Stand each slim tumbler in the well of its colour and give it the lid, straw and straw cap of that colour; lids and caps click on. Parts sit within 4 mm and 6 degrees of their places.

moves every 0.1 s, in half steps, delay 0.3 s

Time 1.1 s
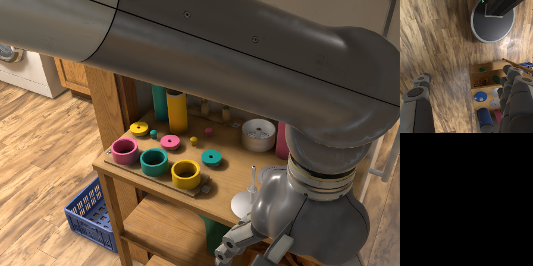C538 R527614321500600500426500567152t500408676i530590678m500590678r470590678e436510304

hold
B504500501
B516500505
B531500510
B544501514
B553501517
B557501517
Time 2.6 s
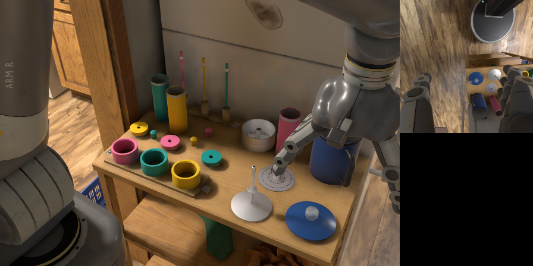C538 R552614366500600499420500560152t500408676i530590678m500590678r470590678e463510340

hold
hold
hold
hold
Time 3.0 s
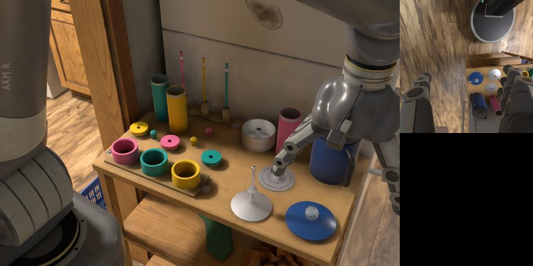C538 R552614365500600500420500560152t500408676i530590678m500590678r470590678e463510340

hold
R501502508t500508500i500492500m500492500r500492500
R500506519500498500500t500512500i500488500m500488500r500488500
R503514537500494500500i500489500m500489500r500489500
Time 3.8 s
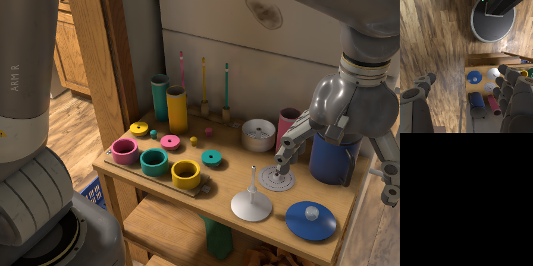C538 R552617373500600500418500557134t500420676i530577678m500577678r470577678e466511340

R505534596500486500500t500507500i500488500m500488500r500488500
R505534598502486499500t500508500i500488500m500488500r500488500
R505536598501486497500t500508499i500488500m500488500r500488500
R507534597501486497500t500509499i500490500m500490500r500490500
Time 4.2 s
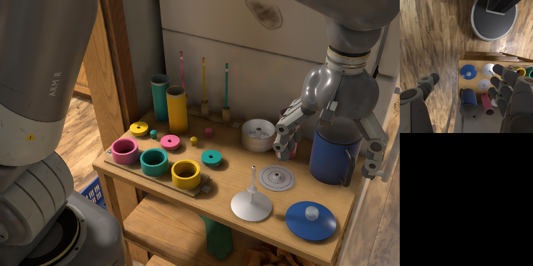C538 R553624393499600499412500548111t500428676i530563678m500563678r470563678e478515343

R505534598502486499500t500510500i500495500m500495500r500495500
R503534597502486499500t500510500i500496500m500496500r500496500
R505534596502486499500t500511500e552542545
R505534596502486499500t500501500e549546548
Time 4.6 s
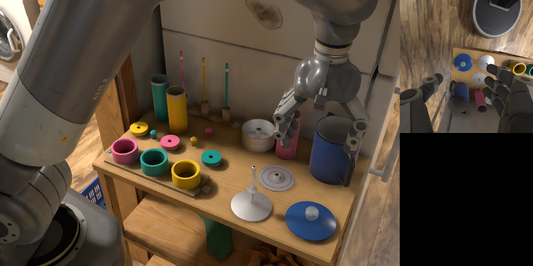C538 R554632415500600500408500538090t500437676i530551678m500551678r470551678e491523351

R505536598502486499500t500510500i500493500m500493500r500493500e544548557
R505534598499486498500t500505500i500499500m500499500r500499500e538550563
R505534598501484497500t500505500
R505534596502478499500i500503500m500503500r500503500
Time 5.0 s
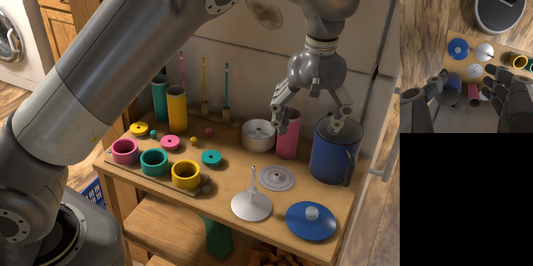C538 R556640436499600500404499528080t500444676i530548678m500548678r470548678e502533363

R506534593502474499500
R505536592501478497500
R505538590501486497500
R504540588502492499500
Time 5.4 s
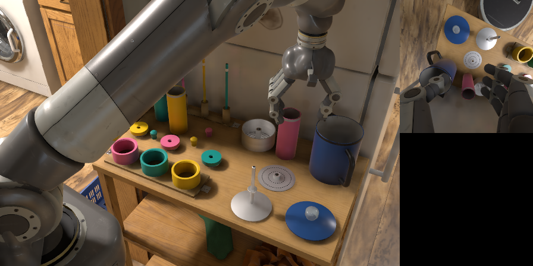C538 R557648460499600500401499510076t500449676i530548678m500548678r470548678e509546378

R505542579
R505540560
R503532537
R502518516501500497500
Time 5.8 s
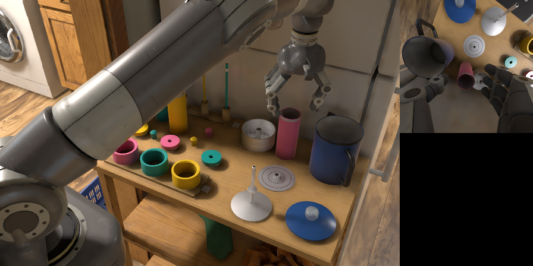C538 R558658478499600499400499505076t500449676i530548678m500548678r470548678e510560395

hold
hold
hold
R500524500t500504500i500496500m500496500r500496500
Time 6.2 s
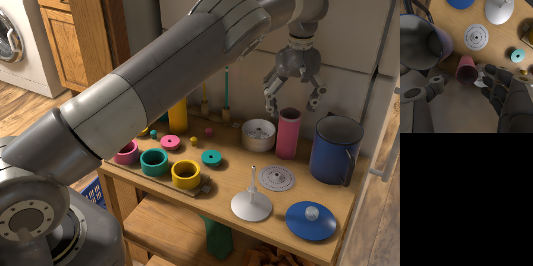C538 R558661482500600500400500505076t500449676i530548678m500548678r470548678e510566400

R497550499t500505500i500495500m500495500r500495500
R496558499t500505500
R500546500t500505500i500495500m500495500r500495500
R500526500t500505500i500495500m500495500r500495500
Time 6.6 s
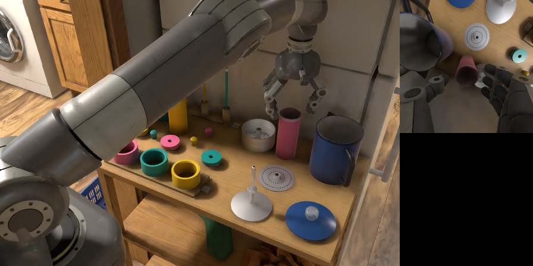C538 R558667482500600500400500505072t500451676i530546678m500546678r470546678e511568400

Rt500505500i500495500m500495500r500495500
Rt500505500i500495500m500495500r500495500
Rt500505500i500495500m500495500r500495500
R500500500t500505500i500495500m500495500r500495500
